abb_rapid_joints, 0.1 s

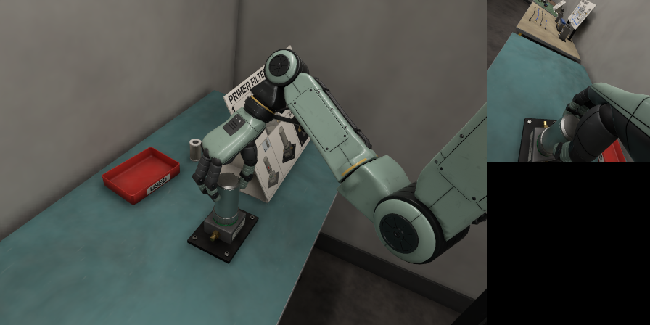R joints 43 5 106 39 -105 -75, 450 -172 145, 1 0 -100, 71 71 0, 48, tips 22 21 149, 31 89 150, 8 88 150, -14 51 67. Torso joints 825. Camera 326 337 636, 14 -77 -63, -96 -25 9
MoveAbsJ [42.7,4.6,106.5,38.8,-105.2,-75.3], vmax, fine, tool0;
g_MoveTo 48.3;
Set_thumb [21.7,21.0,149.0];
Set_index [31.5,88.6,150.3];
Set_middle [7.8,88.3,150.2];
Set_ring [-13.8,51.3,67.3];
Set_torso [825.0];

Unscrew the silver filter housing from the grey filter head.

MoveAbsJ [42.4,-1.2,113.0,34.5,-95.2,-60.6], vmax, fine, tool0;
g_MoveTo 56.6;
Set_thumb [20.7,17.0,148.0];
Set_index [30.5,94.6,149.3];
Set_middle [7.8,93.3,149.2];
Set_ring [-13.8,49.3,72.4];
